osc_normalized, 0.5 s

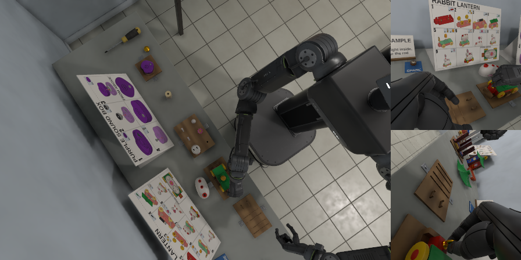R 513 64 817, 38 1 -92, 27 96 13, 0, tips 9 35 105, 14 43 105, 5 37 56, -8 35 49, -18 35 45. L 435 286 927, -24 -72 -65, -97 14 20, 21, tips 13 -16 105, 13 -63 106, 5 -36 62, -9 -34 55, -18 -33 50. Base. Camera 559 -168 2058, -5 -7 -100, -82 57 1

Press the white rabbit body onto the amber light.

[-0.010, 0.002, 0.083, 0.000, 0.000, 0.000, 0.83, 0.009, -0.062, 0.002, -0.008, 0.065, 0.002, 0.000, -0.013, 0.032, 0.000, -0.003, 0.022, -0.001, -0.006, 0.018, 0.000, 0.000, 0.000, 0.000, 0.000, 0.000, 0.48, 0.000, 0.000, 0.000, 0.000, 0.000, 0.000, 0.000, 0.000, 0.000, 0.000, 0.000, 0.000, 0.000, 0.000, 0.000, 0.000, 0.000, 0.000]
